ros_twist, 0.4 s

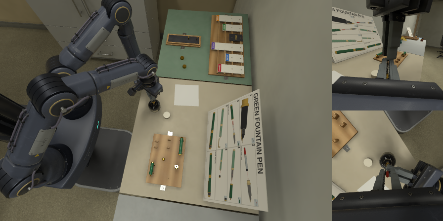R 421 218 131, 0 0 -100, -84 54 0, 14. L 419 224 103, 50 -86 0, -86 -50 0, 5. Base. Camera 575 -185 895, -9 40 -91, 99 14 -4

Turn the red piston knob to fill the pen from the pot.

right_twist: {linear: {x: -0.001, y: 0.001, z: 0.001}, angular: {x: 0.00, y: 0.00, z: 2.04}}
right_gripper: {position: 0.014}
left_twist: {linear: {x: 0.000, y: 0.000, z: 0.000}, angular: {x: 0.00, y: 0.00, z: 0.00}}
left_gripper: {position: 0.000}
cmd_vel: {linear: {x: 0.000, y: 0.000}, angular: {z: 0.000}}
